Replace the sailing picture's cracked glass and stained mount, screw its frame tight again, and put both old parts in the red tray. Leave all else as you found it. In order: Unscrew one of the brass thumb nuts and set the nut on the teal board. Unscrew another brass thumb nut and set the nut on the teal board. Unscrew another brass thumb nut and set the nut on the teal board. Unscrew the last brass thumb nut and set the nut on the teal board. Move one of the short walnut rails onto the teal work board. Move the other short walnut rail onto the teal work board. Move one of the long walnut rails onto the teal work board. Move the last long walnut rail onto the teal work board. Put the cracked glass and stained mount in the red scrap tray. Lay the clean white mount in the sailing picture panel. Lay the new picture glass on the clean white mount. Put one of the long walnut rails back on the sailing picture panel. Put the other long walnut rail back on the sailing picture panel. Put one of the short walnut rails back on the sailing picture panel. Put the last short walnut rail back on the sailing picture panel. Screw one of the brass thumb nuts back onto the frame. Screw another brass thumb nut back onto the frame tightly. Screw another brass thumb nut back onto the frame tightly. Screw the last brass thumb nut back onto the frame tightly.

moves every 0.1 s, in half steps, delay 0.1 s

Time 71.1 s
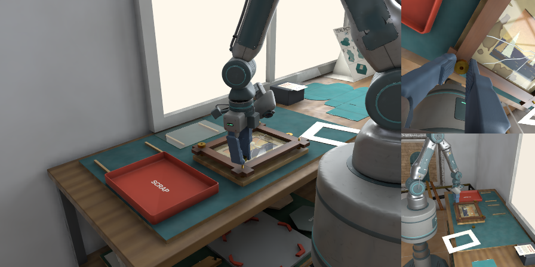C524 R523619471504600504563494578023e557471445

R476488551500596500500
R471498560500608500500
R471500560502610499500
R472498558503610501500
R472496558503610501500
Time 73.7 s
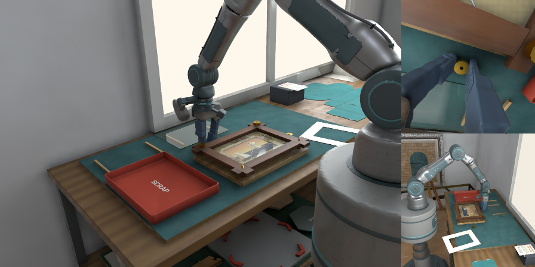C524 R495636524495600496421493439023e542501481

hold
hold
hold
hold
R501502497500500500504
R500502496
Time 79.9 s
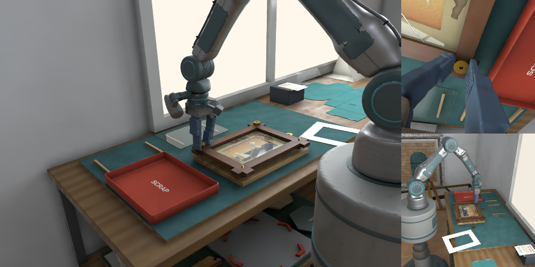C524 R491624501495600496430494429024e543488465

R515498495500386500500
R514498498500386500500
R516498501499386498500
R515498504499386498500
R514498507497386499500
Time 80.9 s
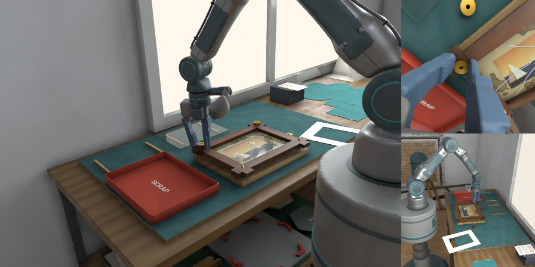C524 R497624503506600499599494491024e542489465

R499498512500386500500
R498498510500394500510
R498498505502434499508
R501496502502476499500
R502496499
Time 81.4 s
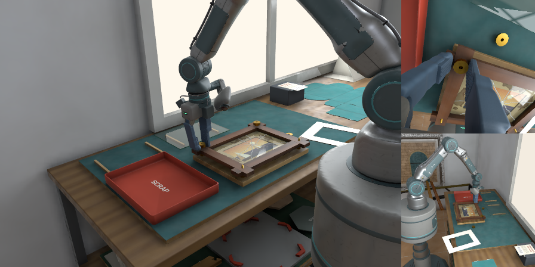C524 R496624505505600504573493568033e542488465

hold
R504496500
R506496499500510500500
R508496494500550500500
R508498489501594502500
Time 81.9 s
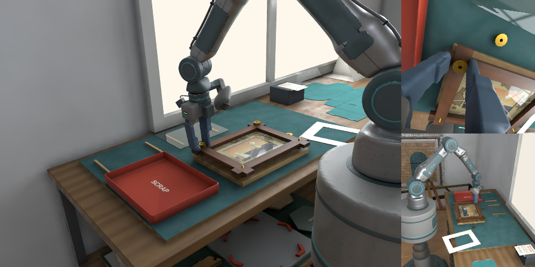C524 R497624505506600504578493562032e542488465

R507498486501614502500
R506498484500618500500
R501496484500618500500
R497498484500618500500
R496498486500616500500
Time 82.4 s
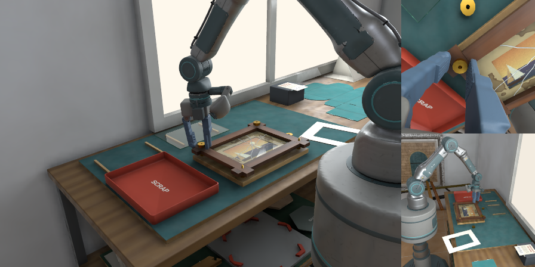C524 R497624502506600498592494462032e542488465

R492498488500616500500
R489496492501618502500
R488496493501618502500
R488498497501618502500
R488498499500618500500
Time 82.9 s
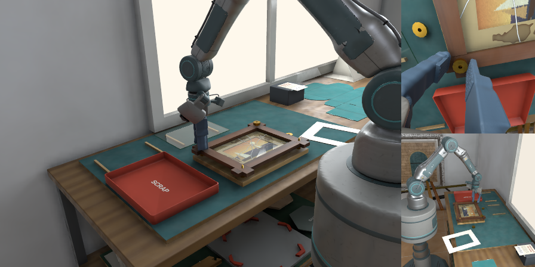C524 R494624499500600494507494400032e542488465

R488498503500618500500
R490496507501616502500
R491496509501616502500
R494498512502618499500
R497498512502618499500
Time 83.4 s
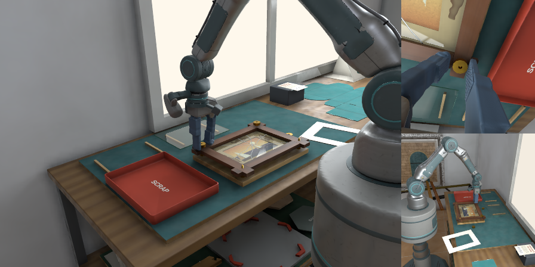C524 R490624501495600497414494449032e543488465

R500498513501618502500
R502496514501618502500
R507496514502618499500
R509496514502618499500
R511498510502618499500
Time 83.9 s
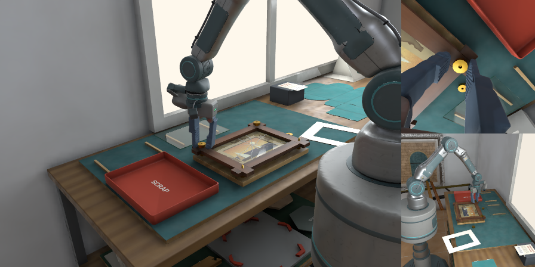C524 R490624505495600503416494554032e542488465

R514498507502618499500
R517498503500616500500
R519498502501618502500
R518496500502610499496
R512496497502568499500
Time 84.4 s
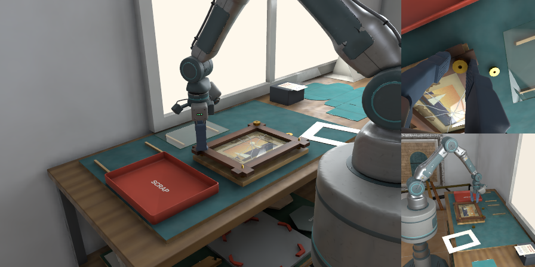C524 R494624507501600506510494599032e542488465

R504498494500524500485
hold
hold
hold
R502498499500500500500
R502498499500500500490
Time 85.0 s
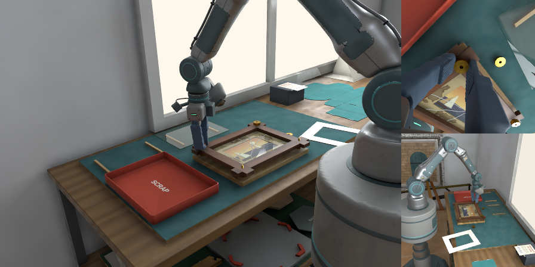C524 R495624506502600506530494595024e542488465

hold
hold
R496498500500450500500
R491498500500402500500
R489498496498384501500
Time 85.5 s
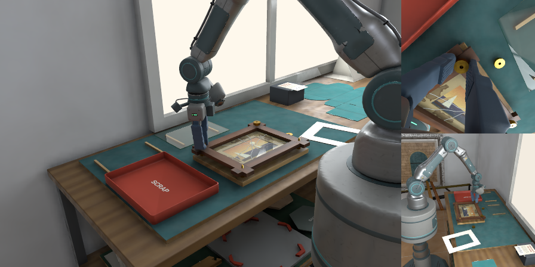C524 R494624506502600506516494599024e542488465

R488498494498382501500
R491498491498382501500
R492498488500384500500
R496498486500382500500
R498498486498382501500
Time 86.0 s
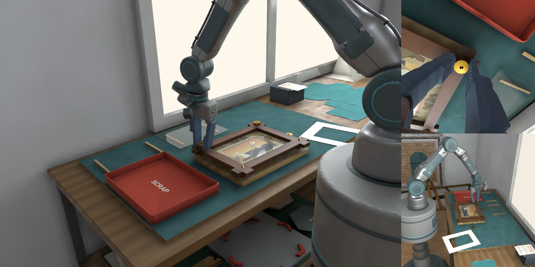C524 R491624505496600504420494559024e542488465

R500498487498382501500
R503498488498382501500
R505498487500382500500
R507498488500382500500
R510498489498382501500
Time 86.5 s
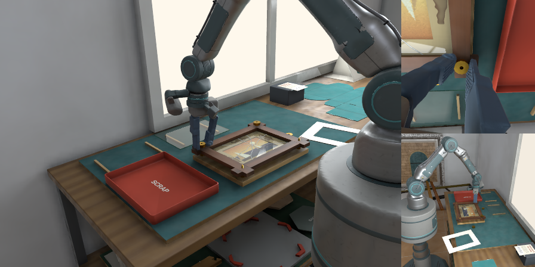C524 R491624502494600498411494454023e543488465

R511498490498382501500
R513498494499382498504
R514498496499382498500
R514498498498382501500
R513498500498382501500
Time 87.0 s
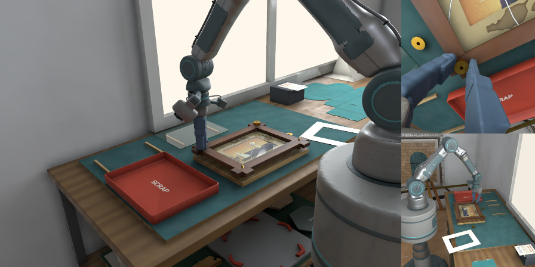C524 R494624500500600494501494400023e542488465

R512498503499382498500
R512498506499382498500
R510498506499382498500
R509498509499380498500
R506498508499380498500
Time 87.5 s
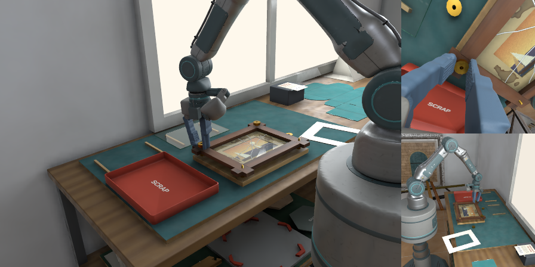C524 R496624502505600497590494456023e542488465

R502498510499382498500
R500498509500382500500
R500498509500390500510
R500498504500430500509
hold
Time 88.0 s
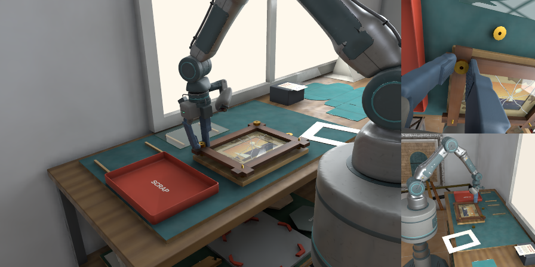C524 R496624505505600503581494559023e542488465

hold
hold
R504496500
R504496500500508500500
R507496497500548500500
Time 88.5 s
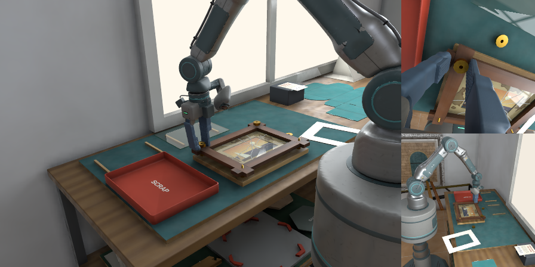C524 R496624505505600504574494567032e542488465

R508498489502592499500
R508498485502614499500
R505498482500618500500
R501496484501618502500
R498496486501618502500
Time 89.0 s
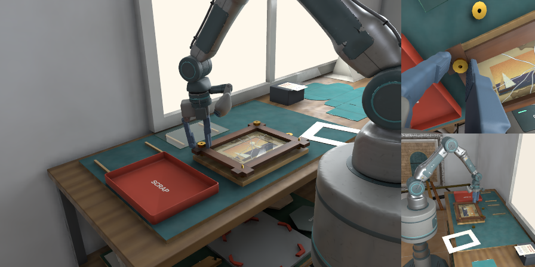C524 R497624502506600499598494483032e542488465

R496498486500618500500
R492498488500618500500
R489498492500618500500
R488498494501616502500
R488498497501616502500
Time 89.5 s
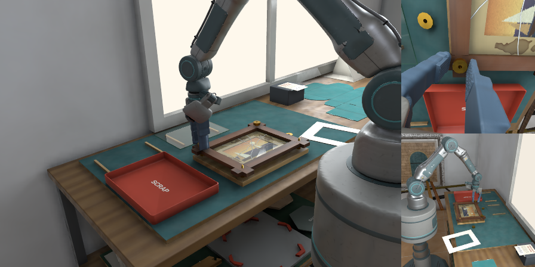C524 R495624500502600494528494404032e542488465

R488496499501618502500
R488496503500618500500
R490498507500618500500
R491498509501618502500
R494498512503616501500
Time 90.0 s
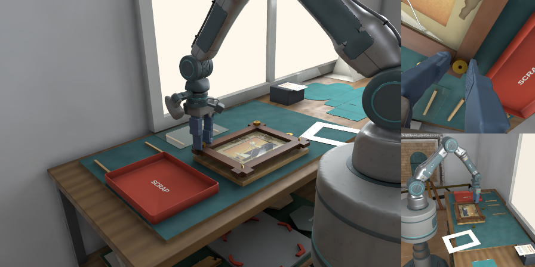C524 R491624501496600496427494432032e542488465

R497496512502616499500
R500496513500618500500
R502498514501618502500
R507498514503618501500
R510496511502618499500
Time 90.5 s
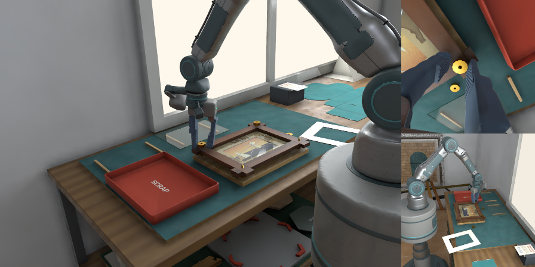C524 R490624504494600502406494534032e543488465

R511496510502618499500
R515498508502618499500
R518498505500618500500
R518498500500618500500
R517496499502610499496
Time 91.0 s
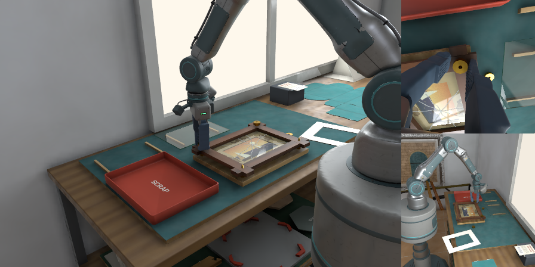C524 R493624507500600506489494599032e542488465

R510498498502568499500
R505498496500524500487
hold
hold
R502498499
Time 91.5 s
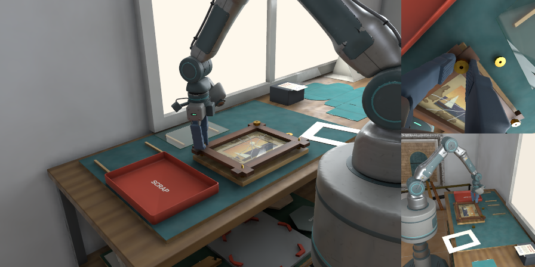C524 R495624506502600506530494595024e542488465

R502498499500500500491
hold
hold
R497498499500450500500
R491496500500402500500
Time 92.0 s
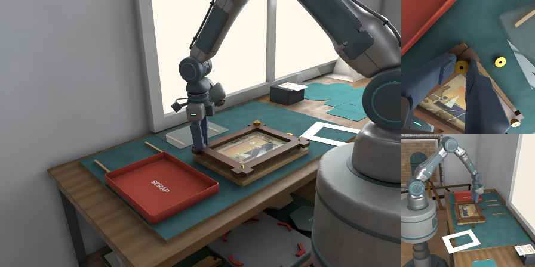C524 R494624506502600506526494596023e542488465

R489498496500384500500
R488498494499382503500
R491498491498382501500
R493496490500382500500
R494496487500382500500
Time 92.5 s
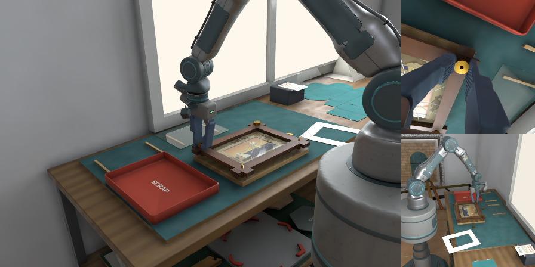C524 R491624505496600505426494567023e542488465

R498496486498382501500
R499496485498384501500
R504496485498384501500
R506496484498382501500
R508496485498382501500
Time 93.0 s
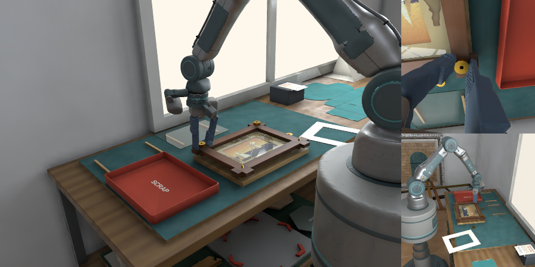C524 R491624502494600498411494454023e543488465

R512496488497382499500
R513496490497382499500
R514496491497382499500
R515496495498382501500
R516496497498382501500
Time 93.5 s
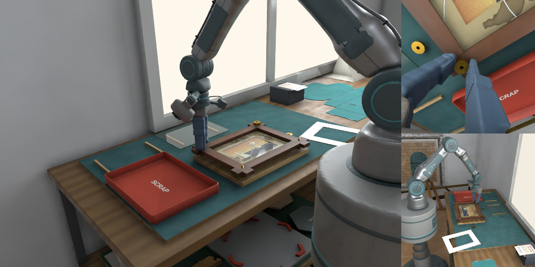C524 R493624500499600494490494401023e543488465

R516496501499382498500
R515496504499382498500
R513496505499382498500
R512496507499382498500
R509496509499382498504
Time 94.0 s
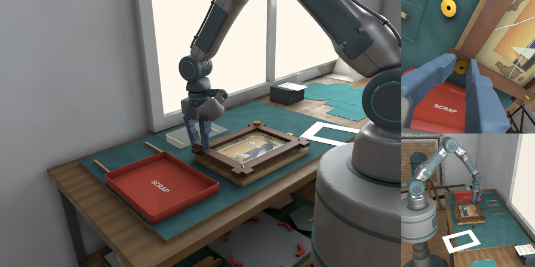C524 R496624501505600497584494447023e542488465

R507496510499382498500
R503496512499382498500
R501496511499382498500
R498496510500390500510
R501496506500430500509
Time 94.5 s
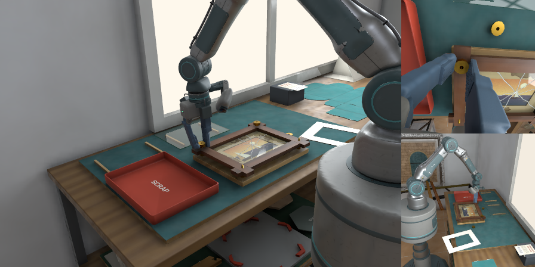C524 R496624505505600503580494559033e542488465

hold
hold
R504496500502508499500
R507496497502546499500
R509498491500586500500
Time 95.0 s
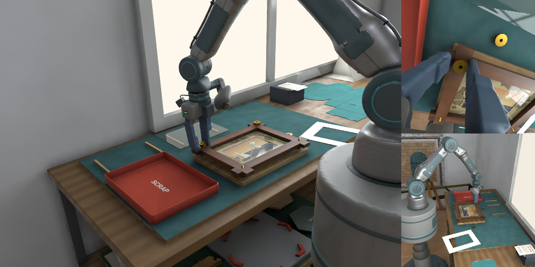C524 R496623505505600504578493563032e542488465

R507498488501604502500
R506498484500608500500
R503496483500608500500
R498498486500608500500
R496498486500608500500
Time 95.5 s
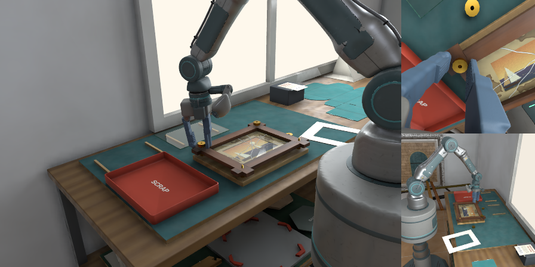C524 R497623502506600498595494471032e542488465

R495498489501608502500
R493496490501608502500
R491496491500608500500
R488498494500608500500
R488498499501608502500
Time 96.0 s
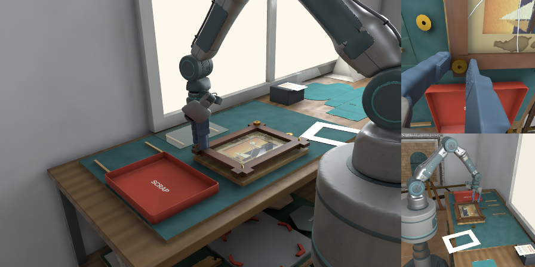C524 R495623499502600494525494403032e543488465

R489498501501608502500
R490496502500608500500
R489498505500608500500
R491498509501608502500
R494498510503608501500
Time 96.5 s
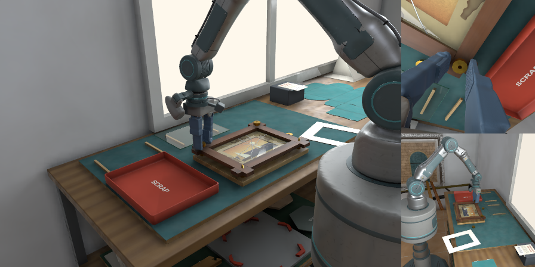C524 R491624500496600495431494428032e543488465

R498496510502600499496
R501496506500562500500
R504498503501522502488
hold
R504498498
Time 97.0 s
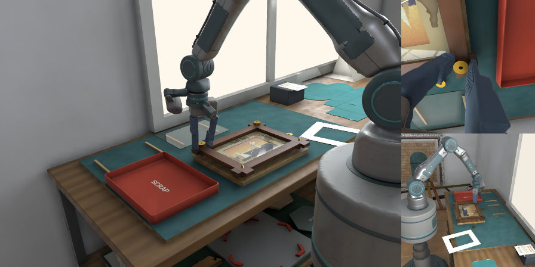C524 R490624502494600499403494479024e543488465

hold
hold
R504498498500500500490
hold
hold
R504498494499454498500
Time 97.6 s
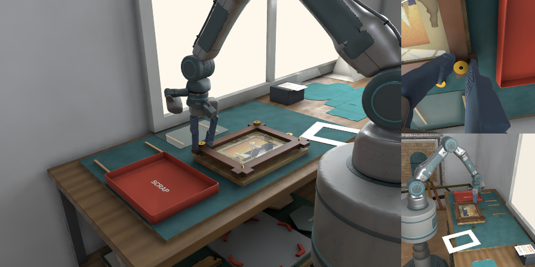C524 R490624502493600499403493478024e543488465

R508498489499410498500
R510498489500394500500
R511498490500392500500
R512498492500392500500
R513498494500392500500
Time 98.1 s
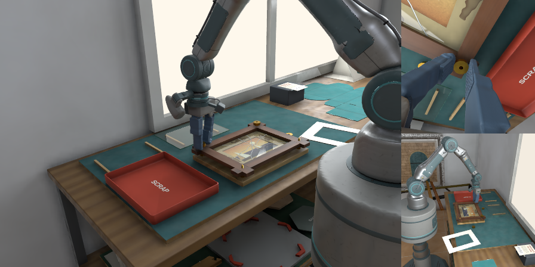C524 R492624500496600495442494418024e543488465

R514498496499392498500
R515498499499392498500
R514498502498392501500
R512498503498392501500
R512498506499392498500
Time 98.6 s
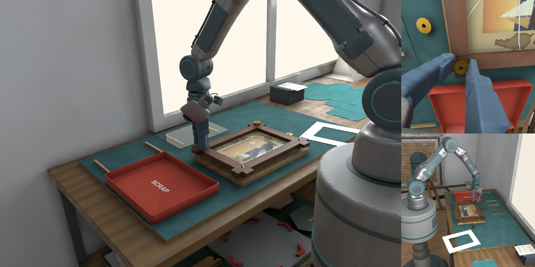C524 R495624500502600495548494412024e543488465

R510498506499392498500
R509498509500392500500
R507498510500392500500
R502498510500392500500
R501498511500392500500
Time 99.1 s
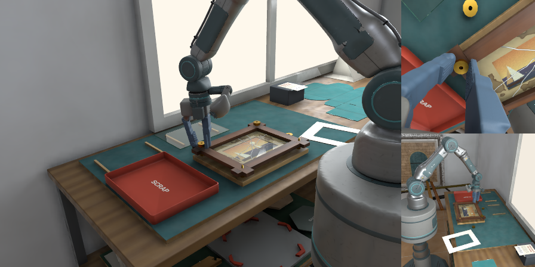C524 R497624503506600499599494485024e542488465

R500498509500392500500
R497496508500398500500
R499492503500436500500
R502486499500478500500
R504484498
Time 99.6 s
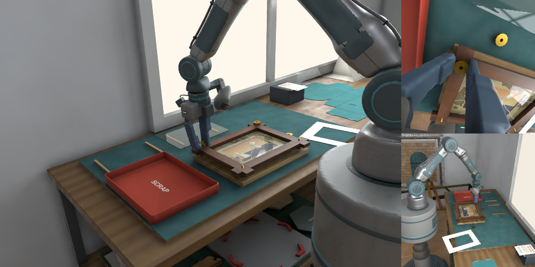C524 R496623505505600504574494567024e542488465

R504484498
R502488499
hold
hold
hold
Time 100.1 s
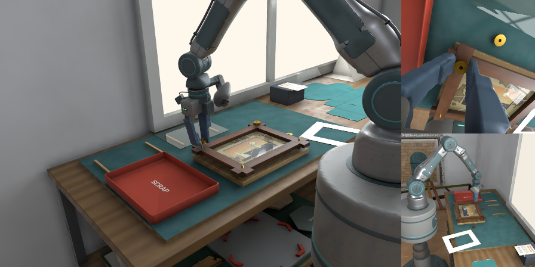C524 R496621505505600504574494567024e543487464

R499482503500508500500
R495470504500524500500
R492474506500558500500
R491486504500590500500
R489494505500606500500
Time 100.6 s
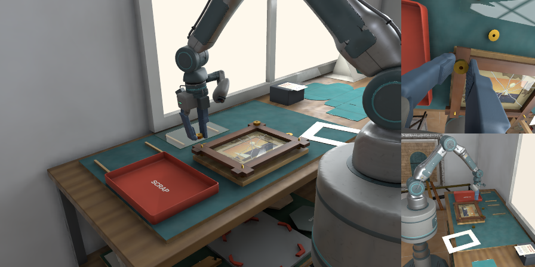C524 R494617506506600502591494541024e544486463

R488496508500608500500
R486496509501608502500
R486496507503608501500
R486498507500608500500
R486498509500608500500
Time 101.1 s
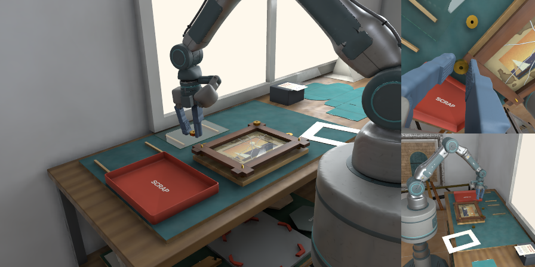C524 R489616508505600496577493436024e542490467

R486498509501610502500
R485496510501610502500
R485496510501608502500
R486498509501608502500
R487500506503610501500
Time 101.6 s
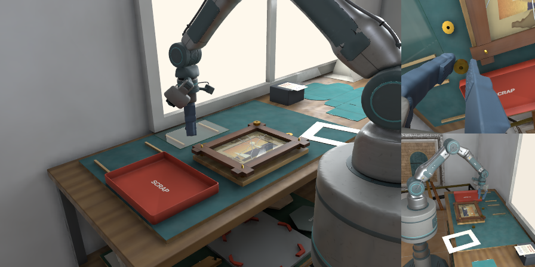C524 R485616511499600493495493400024e541491469

R488502508502606499500
R488506508500592500500
R490514507501574502500
R495540503501544502500
R498564501
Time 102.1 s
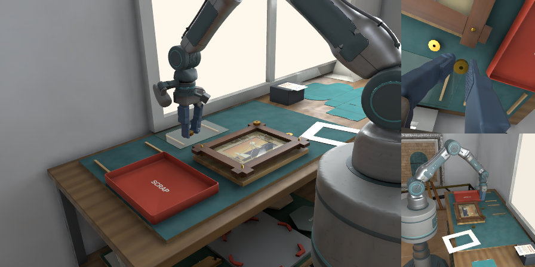C524 R482620513495600496423494437024e540493470

R500570500
R502560499
R504540498
R504524498
hold
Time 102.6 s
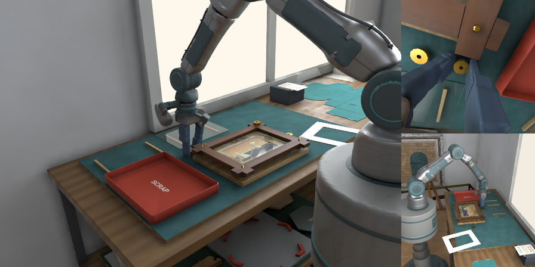C524 R481636514495600496421494439024e535502474

hold
R504504498500500500510
hold
R501502497
hold
R501502497500500500504
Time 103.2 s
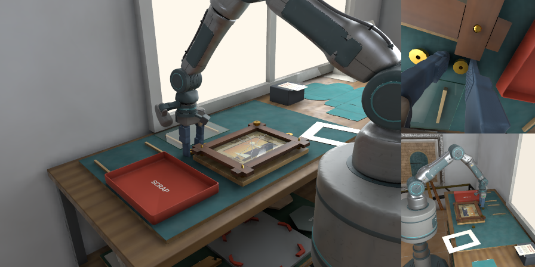C524 R481636514495600496421493439034e534502475

hold
R500494496
R500470496
R501438497
R505412502
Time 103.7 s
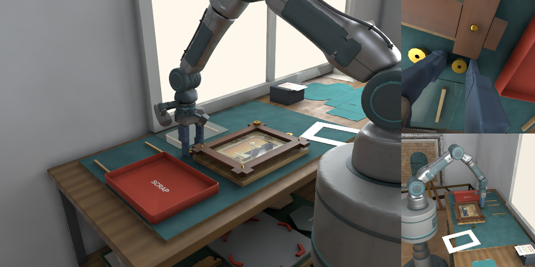C524 R481634513495600496421494439038e535501474

R513408505500508500500
R537434518500544500500
R566468531500582500500
R584488542500604500500
R591494543499610498500
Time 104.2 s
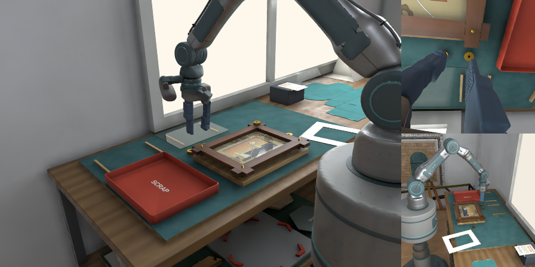C524 R488616517493600498406493467038e545489470

R593498542499612498500
R593498542502612499500
R596498543502612499500
R594498544501612497500
R594498544501612497500
